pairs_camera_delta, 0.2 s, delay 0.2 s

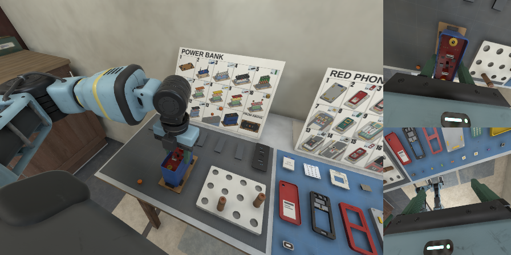R 390 186 151, 0 73 68, 88 32 -34, 110. L -41 86 471, -1 73 69, 91 29 -30, 48. Base. Head 28 43. Camera 468, 0 -73 -68

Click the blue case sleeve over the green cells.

R: position x=+0 y=+0 z=+0 | L: position x=+0 y=-1 z=-2 rotation rx=+0.0 ry=+0.1 rz=+0.0 grip=+10 | base forward=+0 left=+0 turn_left=+0.0
